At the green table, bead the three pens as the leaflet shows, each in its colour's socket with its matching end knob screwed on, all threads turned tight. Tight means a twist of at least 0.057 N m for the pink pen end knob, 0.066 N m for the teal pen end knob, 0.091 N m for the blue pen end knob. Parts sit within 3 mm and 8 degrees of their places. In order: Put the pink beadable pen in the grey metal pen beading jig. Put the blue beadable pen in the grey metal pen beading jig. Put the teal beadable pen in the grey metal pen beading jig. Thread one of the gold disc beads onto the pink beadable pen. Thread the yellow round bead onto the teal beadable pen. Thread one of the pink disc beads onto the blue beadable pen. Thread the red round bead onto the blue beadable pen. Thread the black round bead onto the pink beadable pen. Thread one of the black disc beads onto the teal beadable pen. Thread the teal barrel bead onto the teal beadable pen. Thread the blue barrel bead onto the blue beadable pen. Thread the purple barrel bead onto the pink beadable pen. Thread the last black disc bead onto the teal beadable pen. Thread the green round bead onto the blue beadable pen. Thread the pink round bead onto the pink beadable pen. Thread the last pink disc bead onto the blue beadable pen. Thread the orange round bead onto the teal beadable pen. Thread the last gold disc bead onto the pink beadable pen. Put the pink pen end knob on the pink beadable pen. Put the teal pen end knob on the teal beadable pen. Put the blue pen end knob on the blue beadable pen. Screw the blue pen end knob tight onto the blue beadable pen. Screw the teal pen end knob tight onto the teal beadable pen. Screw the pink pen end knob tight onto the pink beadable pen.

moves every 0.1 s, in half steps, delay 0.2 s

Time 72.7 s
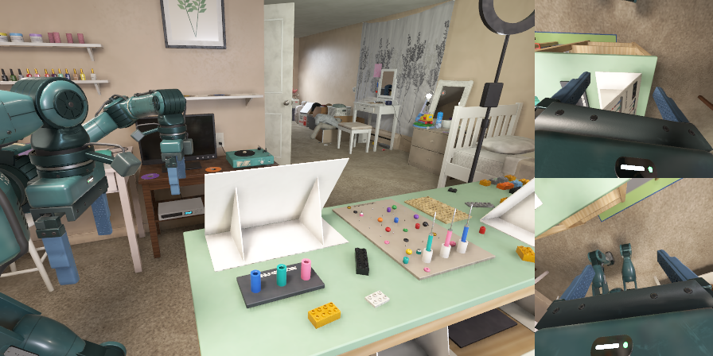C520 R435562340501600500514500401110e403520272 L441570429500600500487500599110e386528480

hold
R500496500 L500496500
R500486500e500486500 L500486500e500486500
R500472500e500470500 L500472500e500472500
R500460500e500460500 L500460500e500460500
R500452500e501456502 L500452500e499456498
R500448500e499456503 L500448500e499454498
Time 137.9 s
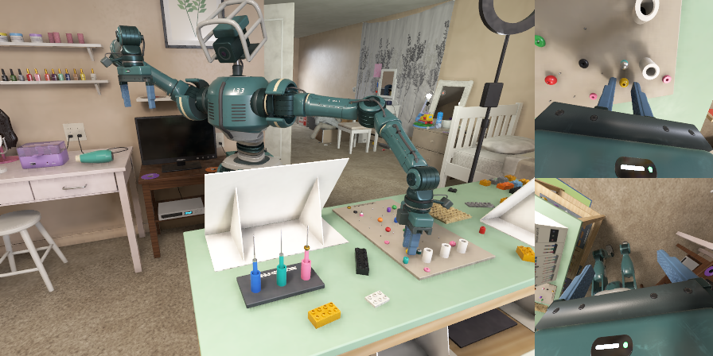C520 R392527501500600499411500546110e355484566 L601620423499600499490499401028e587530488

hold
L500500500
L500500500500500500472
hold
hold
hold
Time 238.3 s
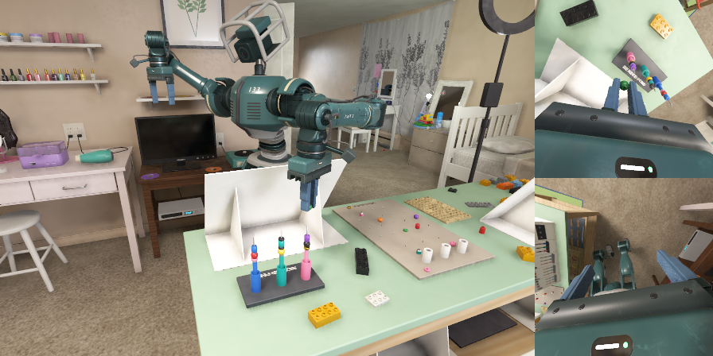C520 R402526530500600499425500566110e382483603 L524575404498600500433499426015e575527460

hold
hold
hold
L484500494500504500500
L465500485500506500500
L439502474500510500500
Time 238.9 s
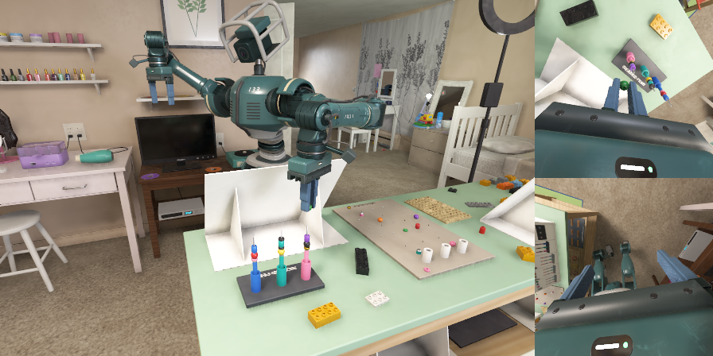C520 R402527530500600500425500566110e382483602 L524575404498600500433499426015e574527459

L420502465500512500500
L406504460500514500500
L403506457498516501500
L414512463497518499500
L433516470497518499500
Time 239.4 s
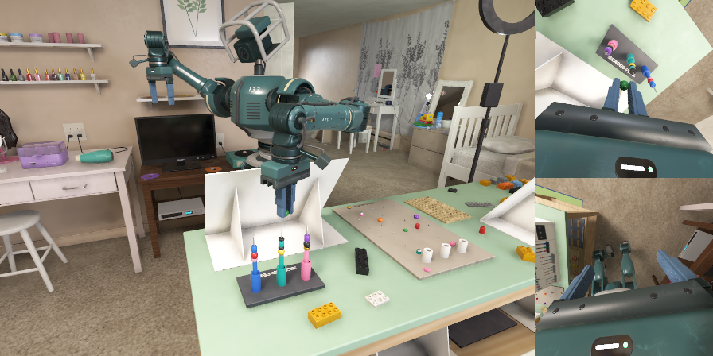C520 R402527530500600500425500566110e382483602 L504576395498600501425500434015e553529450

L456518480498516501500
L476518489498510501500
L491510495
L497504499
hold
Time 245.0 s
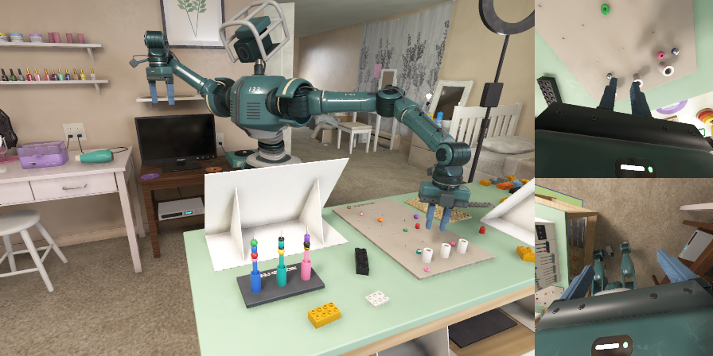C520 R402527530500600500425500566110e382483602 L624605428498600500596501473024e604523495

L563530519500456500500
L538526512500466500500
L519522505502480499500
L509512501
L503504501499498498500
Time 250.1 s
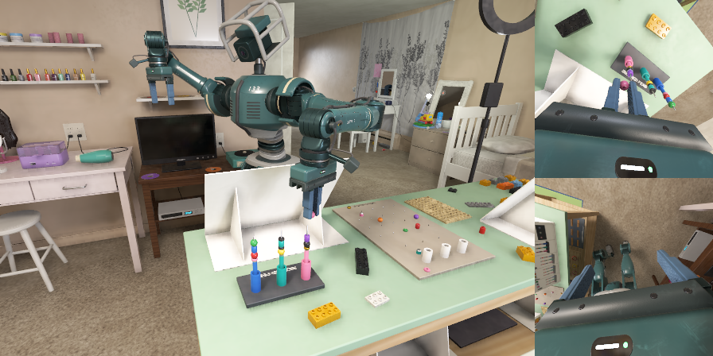C520 R402527530500600500425500566110e382483602 L524579400498600500420499439015e572529458

L497504499
hold
hold
hold
L503504497
L504506494
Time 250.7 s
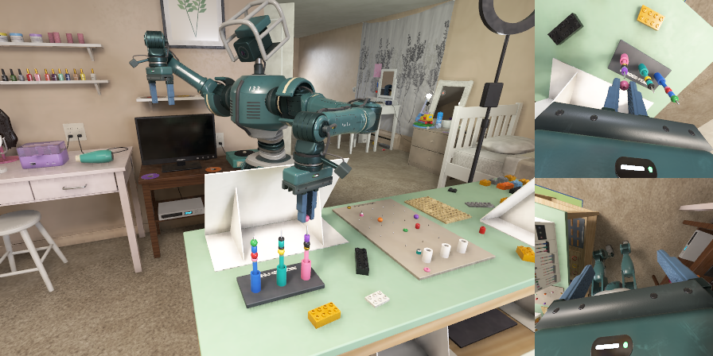C520 R402527530500600500425500566110e382483602 L522581400498600501417499444015e571529458

L504508494
L503510497
L501510497
L500510500
L500512500
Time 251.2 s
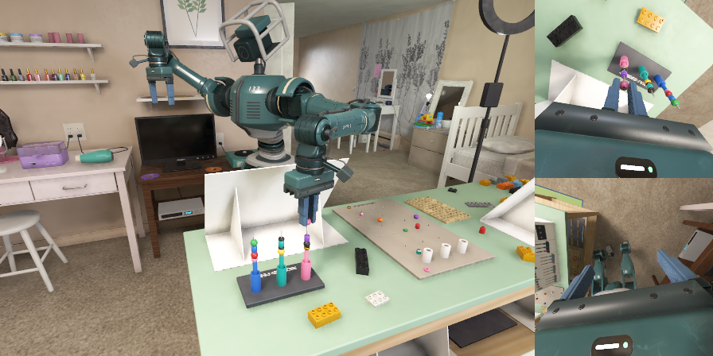C520 R402527530500600500425500566110e382483602 L523583399498600501417499444015e571530458

hold
hold
hold
L500512500
L501524497
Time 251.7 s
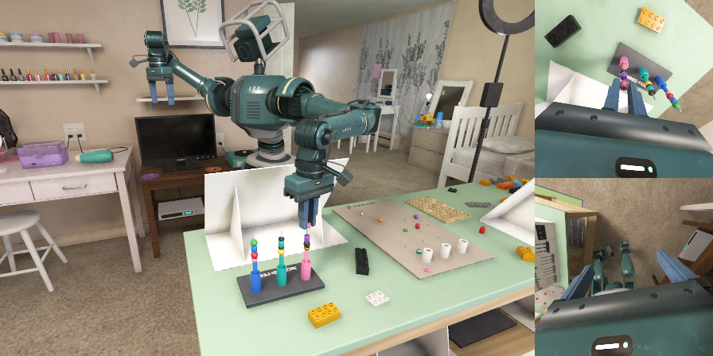C520 R402527530500600500425500566110e382483602 L523584399498600501417499444015e571530458

L501526497
L500518500500500500511
L498510501
hold
L500500500
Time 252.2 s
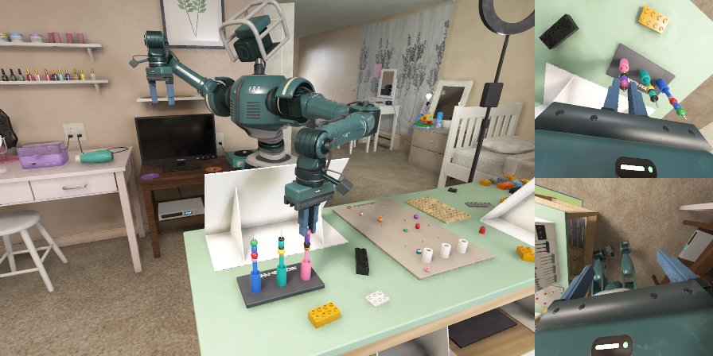C520 R402527530500600500425500566110e382483602 L523589398498600501417499444025e570531457

L500496500
L500482500
L500468500
L503462501
L509468501500498500500
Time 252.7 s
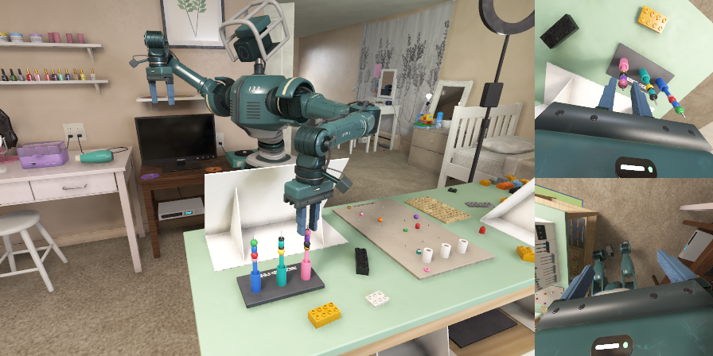C520 R402527530500600500425500566110e382483602 L523586398498600501417499444026e570531458

L527482502500482500500
L549498503500464500500
L574516505500456500500
L595530507500458500500
L603538508500464500500
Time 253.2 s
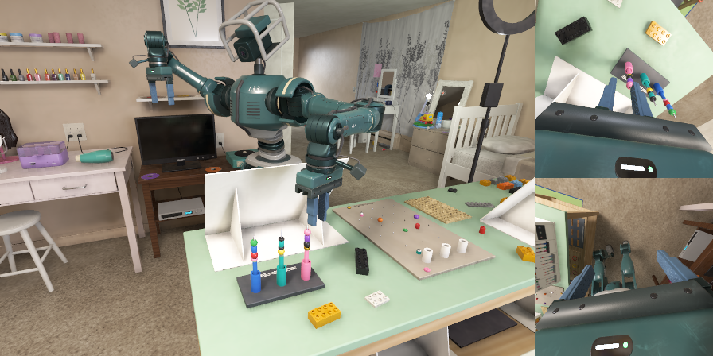C520 R402527530500600500425500566110e382483602 L533583399498600500431499428026e577529461

L604542510500466500500
L603544508500464500500
L603546508500460500500
L603546508500456500500e526496524
L604546510502456499500e519498520
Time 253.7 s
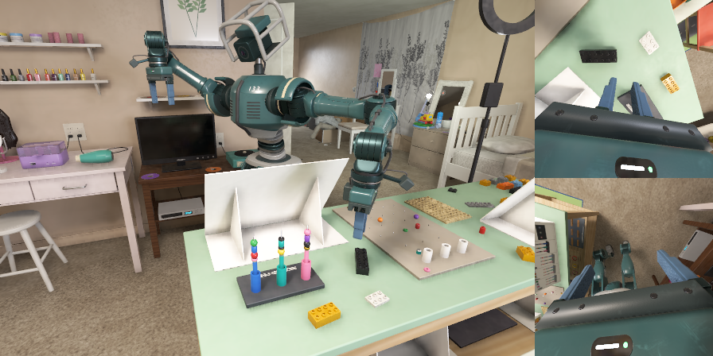C520 R402527530500600500425500566110e382483602 L561594401498600500460499408026e588526471

L603546508500456500500e513498514
L603544508499456498500e510498509
L602544509499456498500
L596542506500458500500
L580536505500466500500
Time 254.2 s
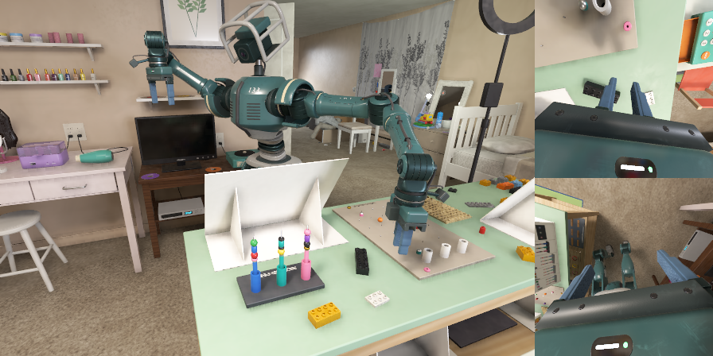C520 R402527530500600499425500566110e382484602 L588607403498600500501500400026e591526474

L563528505499474498500
L543518503499482498500
L525510502500488500500
L511504500
hold
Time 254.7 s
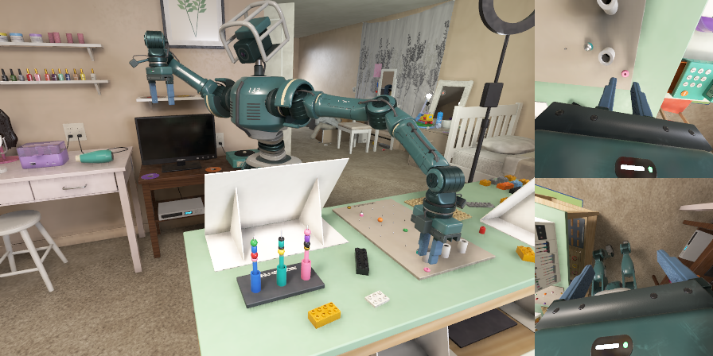C520 R402526530500600499425500566110e382484602 L604614404498600499524500403026e589529472

hold
hold
L500512500
L500524500
L500532500
L500534500
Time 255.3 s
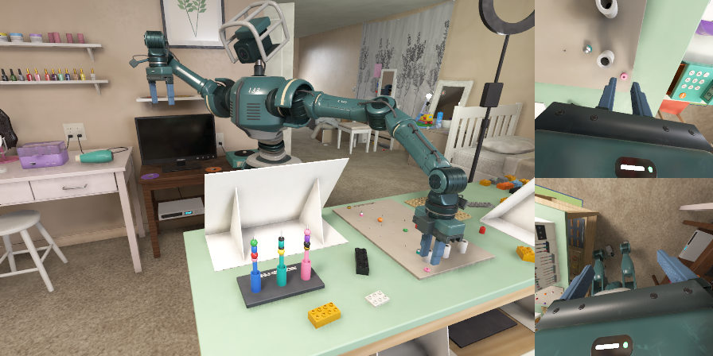C520 R402527530500600500425500566110e382484602 L604616404498600499524500403026e588530471

L500528500
L500518500
L500508500
hold
hold
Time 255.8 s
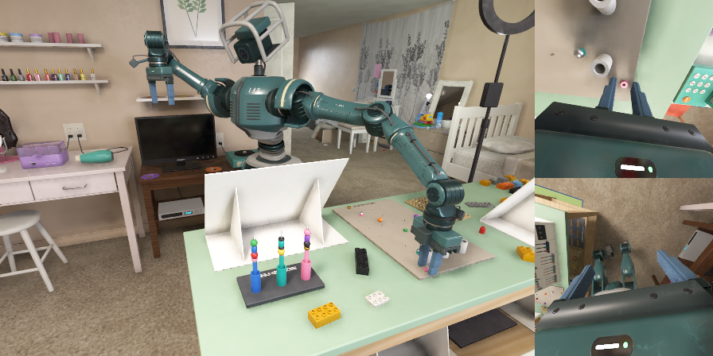C520 R402527530500600500425500566110e382484602 L604623404498600500524500403026e586533469

L500500500500500500474
hold
hold
hold
L500498500
L500488500
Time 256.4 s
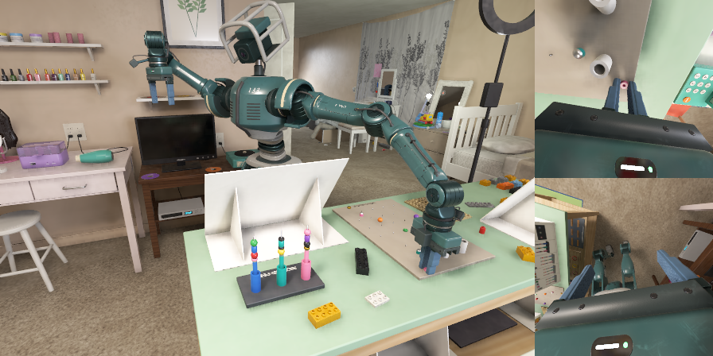C520 R402527530500600500425500566110e382484602 L604623404498600500524500403014e586533469

L500478500
L489470496500508500500
L473466492500516500500
L448460485500524500500
L426458480500528500500
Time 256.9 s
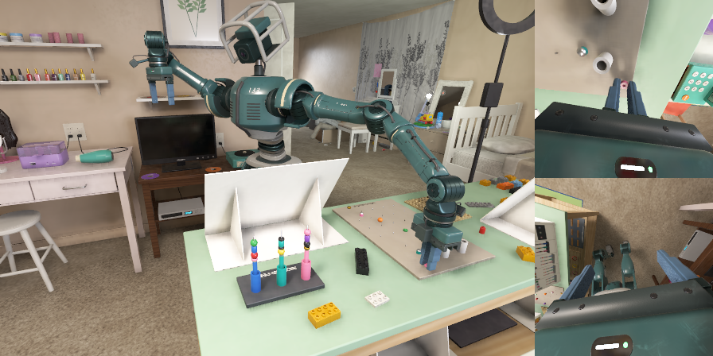C520 R402526530500600500425500566110e382484602 L602618404498600500520500402014e588530471

L412458473502528499500
L405460471500524500500
L400464471500522500500
L400464471500524500500e474506474
L400466471501528502500e467504469
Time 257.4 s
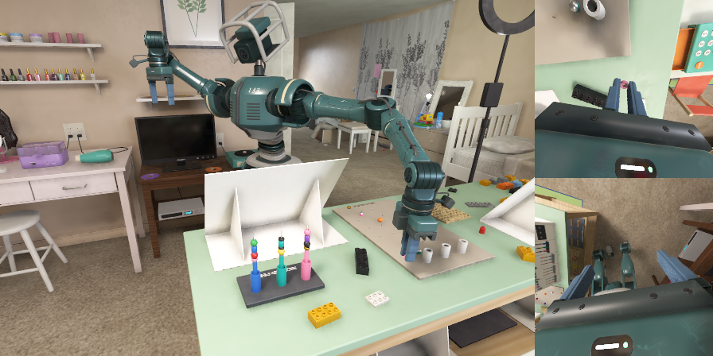C520 R402527530500600500425500566110e382484602 L581606398499600500497500400014e586529469

L400466471501530502500e462504466
L400466471500528500500e456502464
L400466471500528500500e451500467
L400466475500528500500e446500466
L399466478500528500500e442502466
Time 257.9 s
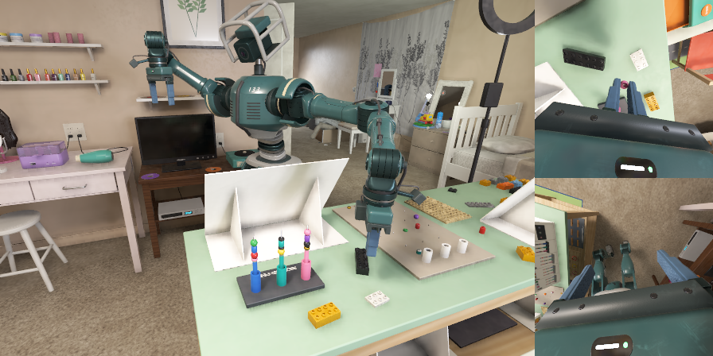C520 R402527530500600500425500566110e382484602 L554596390499600500471500404014e575530460

L399466483500528500500
L399466487500530500500
L398466491500532500500
L401468497500532500500
L400470506498532501500
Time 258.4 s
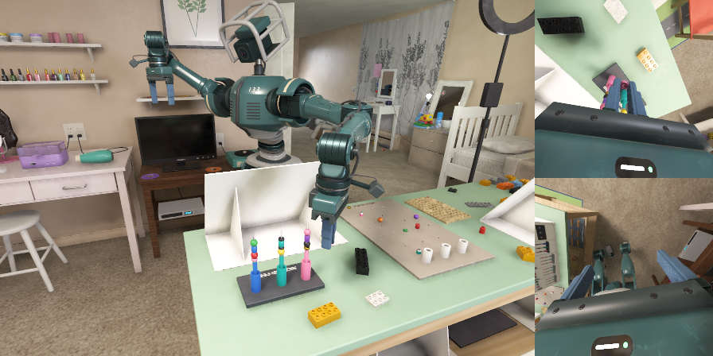C520 R402527530500600500425500566110e382483602 L527587385499600501446500416013e559530452

L399470513498532501500
L404474515500528500500
L413480516500524500500
L431492512501522502500e457492492
L447502510501520502500e468496496
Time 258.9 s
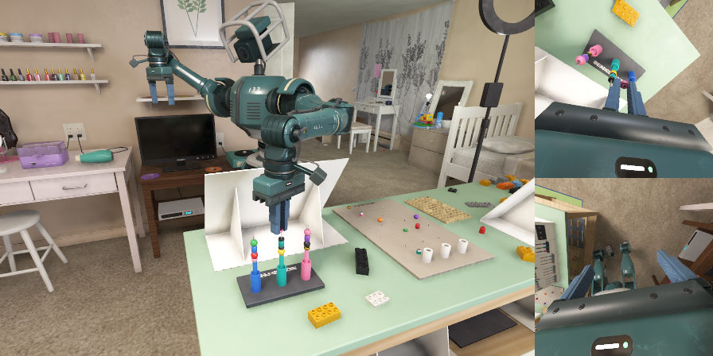C520 R402527530500600500425500566110e382483602 L501579387499600500425499434013e544528448

L468510507500514500500e479498496
L485514504e491504499
L496508500
hold
L500500500
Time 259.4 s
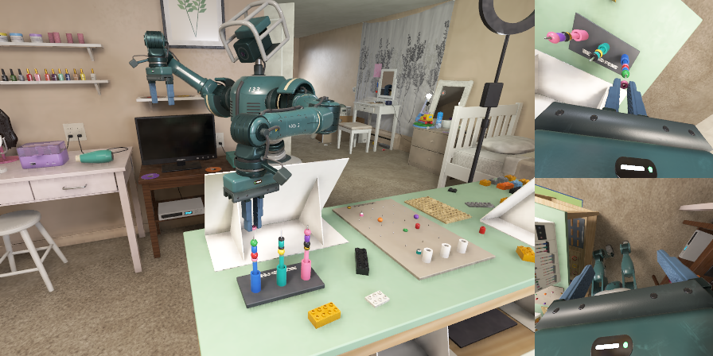C520 R402527530500600500425500566110e382483602 L491580389499600501417499444013e539528447

hold
hold
L501504497
L501508493
L503508492500502500500
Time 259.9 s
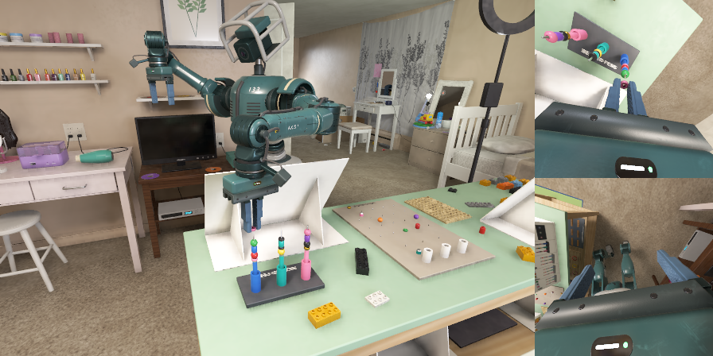C520 R402527530500600500425500566110e382483602 L491581389499600500417499444013e539528447

L502508495
L501510497
L500512500
L500512500
L502512499
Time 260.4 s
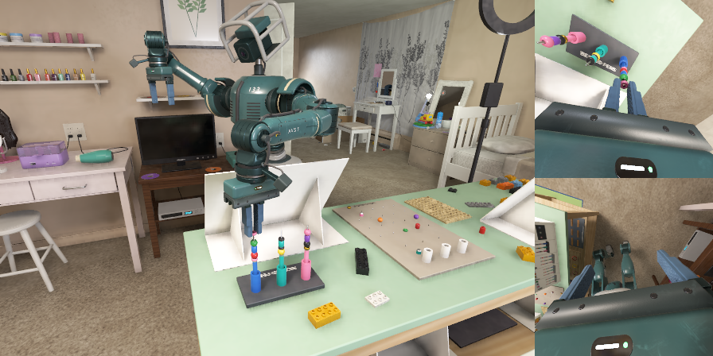C520 R402527530500600500425500566110e382483602 L491584388499600500417499445013e538529447

L502512499
L502508499
hold
hold
L500500500500500500515
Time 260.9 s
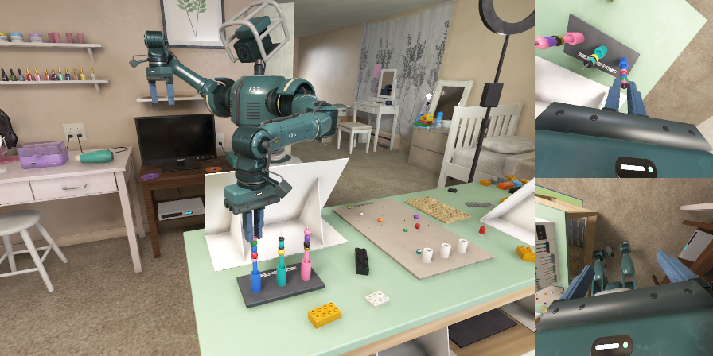C520 R402527530500600500425500566110e382483602 L492586388499600500417499444013e538530447

hold
hold
hold
hold
L500490500
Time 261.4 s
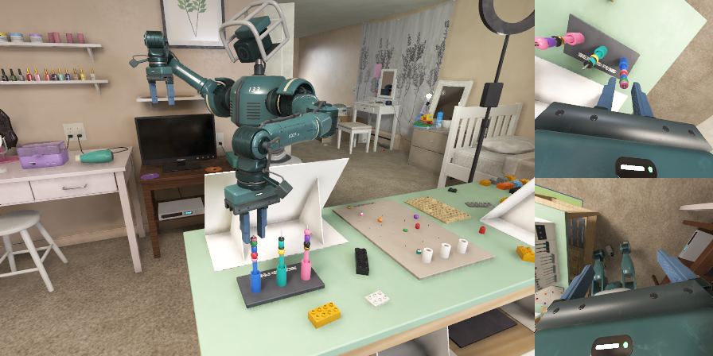C520 R402527530500600500425500566110e382483602 L492586388499600500417499444028e538530447

L500476500
L506470504500494500500
L517472508500488500500
L536478517500480500500
L554480529500472500500
L566486537500470500500
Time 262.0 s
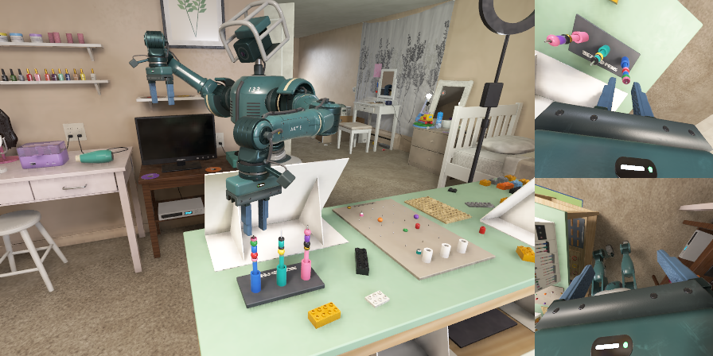C520 R402527530500600500425500566110e382483602 L494580389499600500420499440028e544528448

L569492538500474500500
L563498534503480501500
L550500526503486501500
L534500518502490499500
L518498512
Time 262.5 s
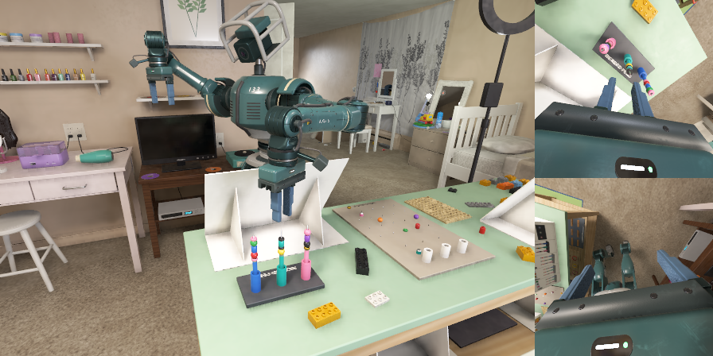C520 R402526530500600500425500566110e382483602 L511577398498600500436499423028e564528454

L509500505500498500500
hold
hold
hold
B501499502
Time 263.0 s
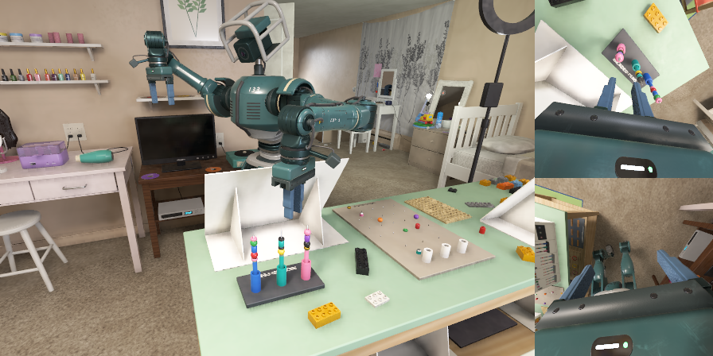C520 R402527530500600500425500566110e382483602 L515577400498600500439499421028e567528455

B503497510
B508493524
B513488539
B517484552
B520482562
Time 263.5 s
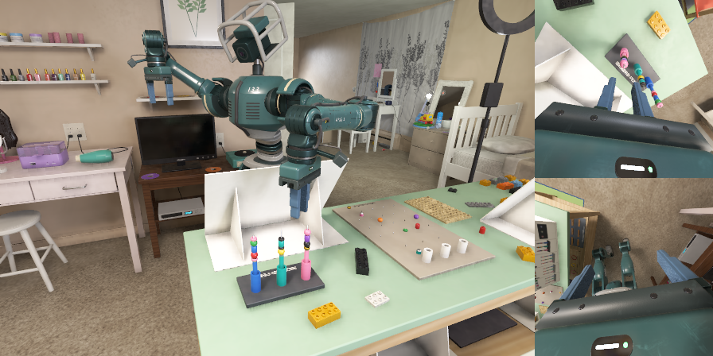C520 R400526522500600499420500559110e376483594 L524577402498600500446499416028e570528460

B522480570
B524479573
B524479573
B523481569
L500500500 B520483562
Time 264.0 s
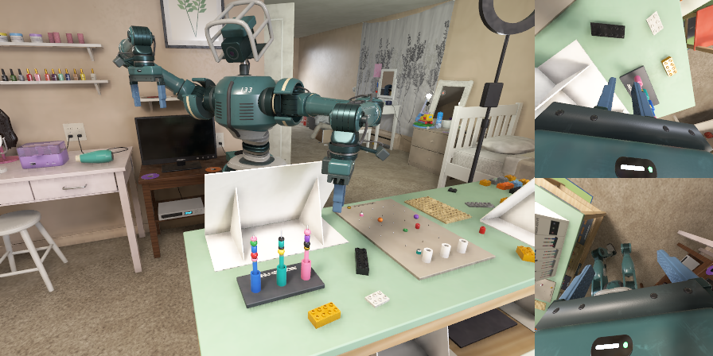C520 R400527498500600500408500539110e359483560 L548577410498600500467499406028e580528479

B517485552
B512488540
B508492526
hold
hold
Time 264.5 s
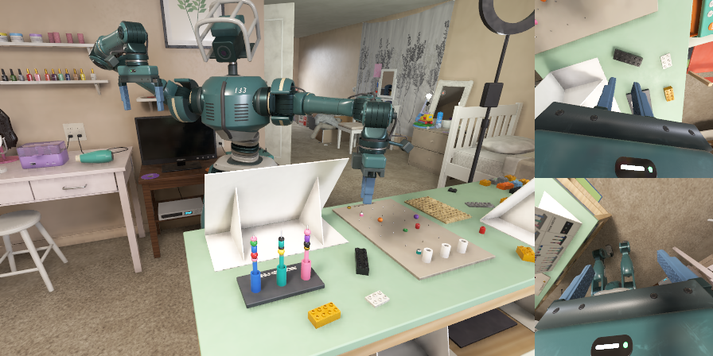C520 R404527480500600500402500522110e352483534 L566577420499600499485499401028e585528493

hold
hold
hold
hold
L512510508500494500500
L525522518500488500500
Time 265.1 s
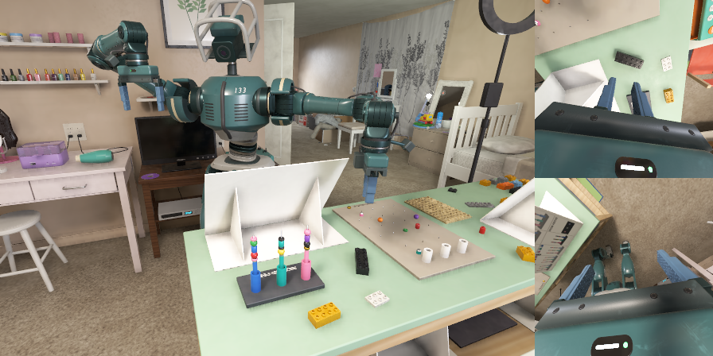C520 R404527480500600499402500522110e352483534 L565577420499600499484499401028e585528493

L543538534500480500500
L555550548500474500500
L560558559500468500500
L560560568500466500500
L558560575500466500500
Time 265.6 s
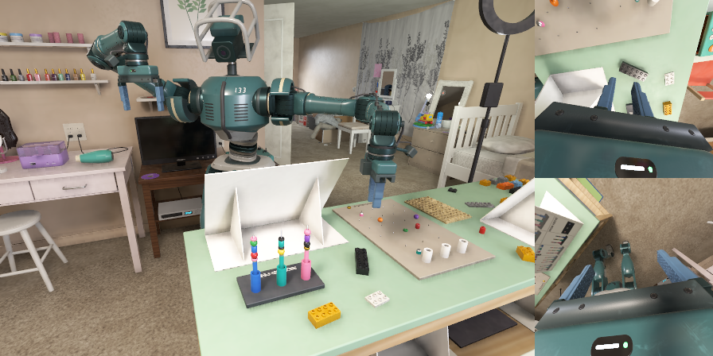C520 R404527480500600499402500522110e352483534 L575586428499600499501499400028e591529504

L556558578500466500500
L549556583500466500500
L544552588501468502500
L541548589501468502500
L535544585500470500500e509482561
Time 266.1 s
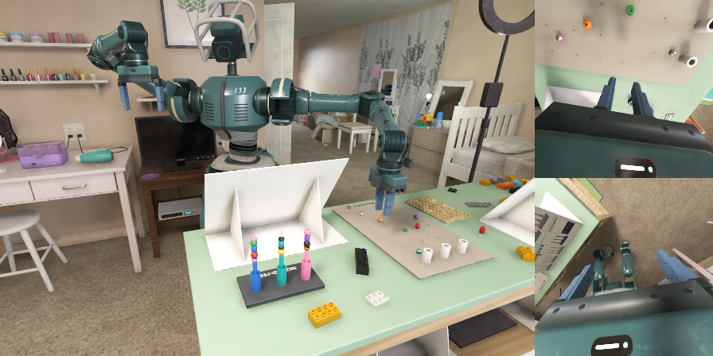C520 R404527480500600499402500522110e352483534 L590602449499600499533499406028e597525524

L527538573500474500500
L521528559500480500500
L513518540502488499500
L508510523502492499500
L503506512
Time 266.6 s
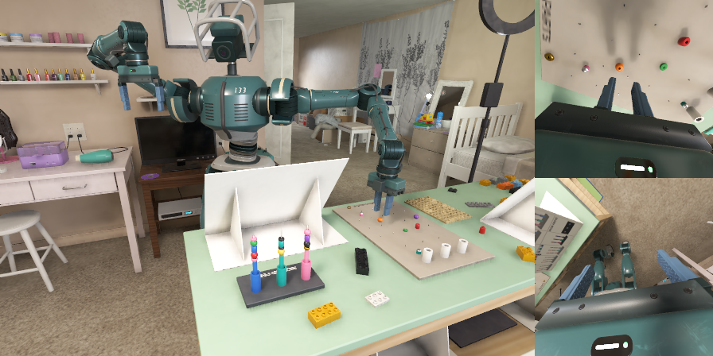C520 R404527480500600499402500522110e352483534 L598612468499600499554500416028e598521536

hold
hold
hold
L502510499
L502522499
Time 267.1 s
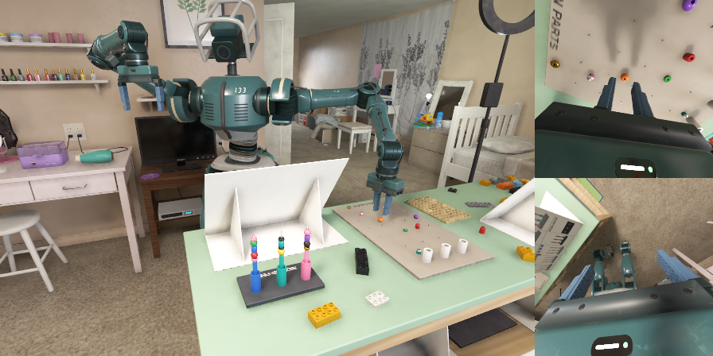C520 R404527480500600499402500522110e352483534 L598613470499600500556500417028e598521536

L500532500
L500534500
L500528500
L500518500
L500508500
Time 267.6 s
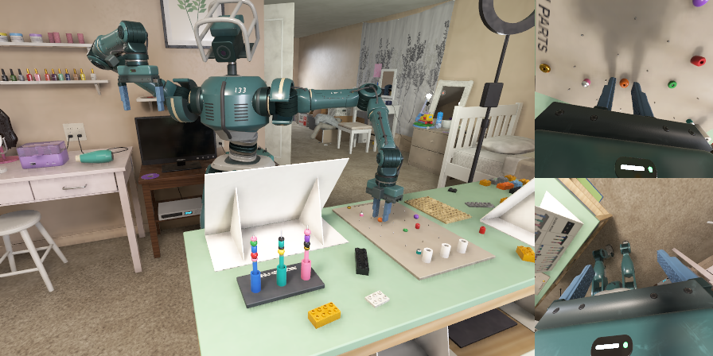C520 R404527480500600499402500522110e352483534 L598621470499600500556500417028e598522532

hold
hold
L500500500500500500472
hold
hold
hold
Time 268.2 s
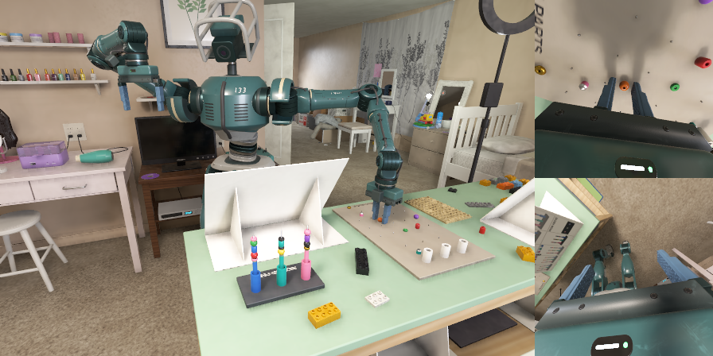C520 R404527480500600499402500522110e352483534 L598622470499600500556500417021e598522532

hold
hold
L500492500
L500478500
L496466491500506500500
L485458476500516500500
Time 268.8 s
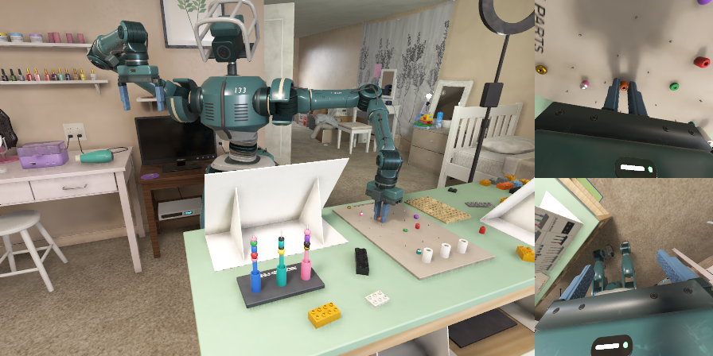C520 R404527480500600499402500522110e352483534 L598620470499600499556500417015e598522533

L473454453500522500500
L463452433500526500500
L454452419500528500500
L452456414500524500500
L449458413500524500500
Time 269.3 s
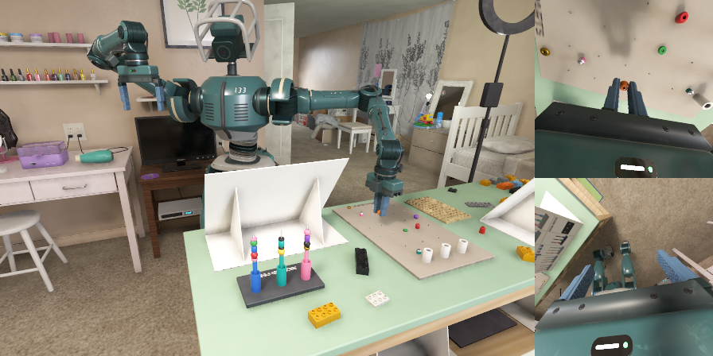C520 R404527480500600499402500522110e352483534 L590607457499600499538500408015e598524527

L448460414500526500500
L444462415500530500500
L437464420500532500500
L433464424498532501500e468510425
L426464429498532501500e463504429
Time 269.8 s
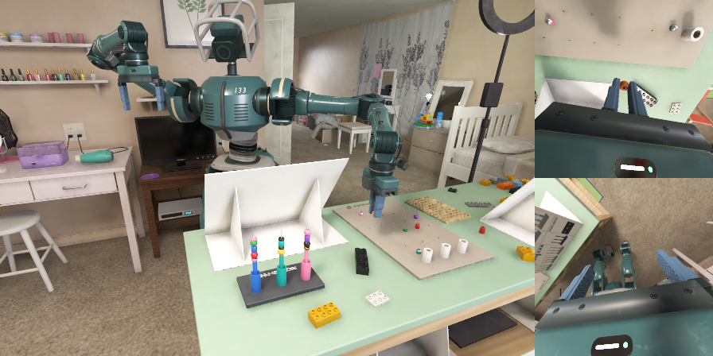C520 R404527480500600499402500522110e352483534 L576596434499600500513500401015e592530507

L421464434498532501500e458500429
L416466441500532500500
L412466447499530498500
L410468452499530498500
L407470455498530501500
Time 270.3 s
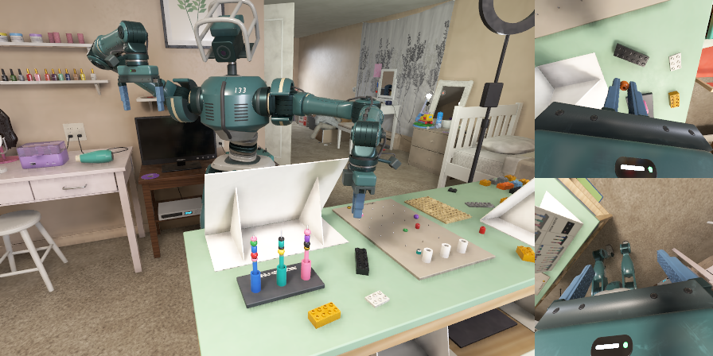C520 R404527480500600499402500522110e352483534 L554587417499600500483500401015e581531488

L404474459498526501500
L402476459500526500500
L401478458500526500500
L403484457500528500500e419488448
L407490455498530501500e414490452
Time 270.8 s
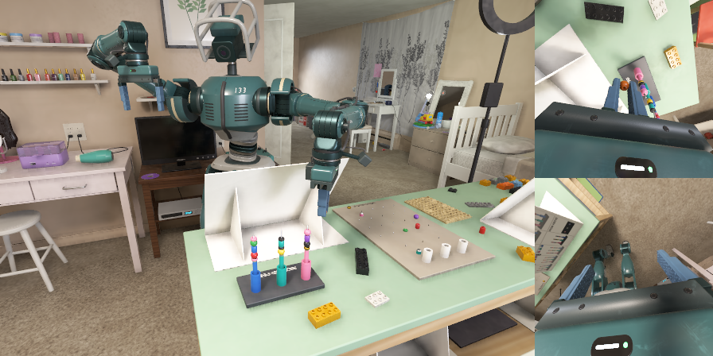C520 R404527480500600499402500522110e352483534 L528580406499600500459500409015e564530473

L416498458498530501500e415496460
L432506464498526501500e423500468
L451508473498522501500e440498478
L469508483500516500500
L484506489499508498500
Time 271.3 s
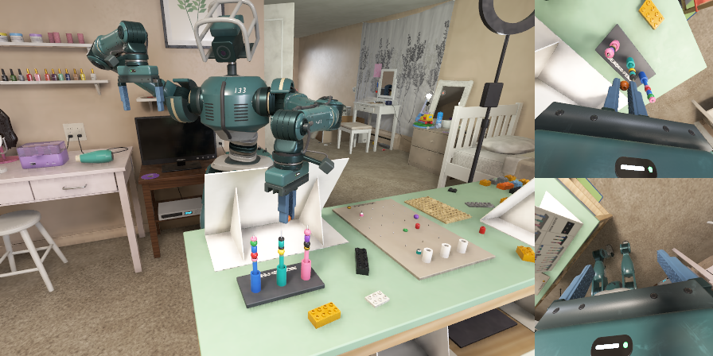C520 R404526480500600499402500522110e352483534 L508579396498600500437499422015e543528463

hold
hold
hold
L500500500
hold
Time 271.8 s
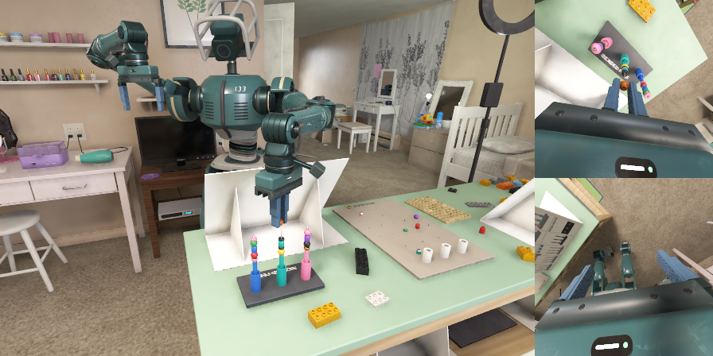C520 R404527480500600499402500522110e352483534 L506580394499600500434499424015e539528462

L501504497
L505506496
L506508493
L505510496
L502510499
L500510500
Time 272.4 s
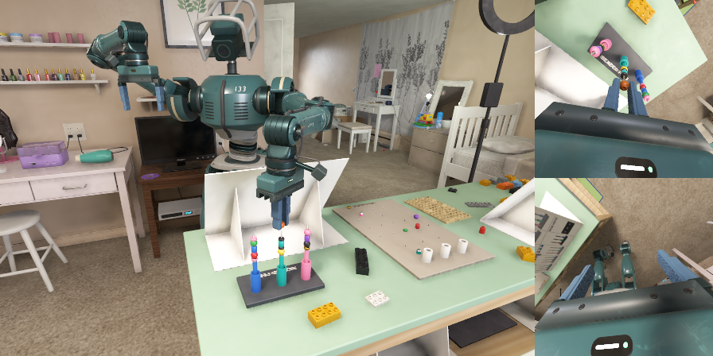C520 R404527480500600499402500522110e352483534 L507582393499600500435499424015e538529462

L500512500
hold
hold
hold
Re503508501 L502508499
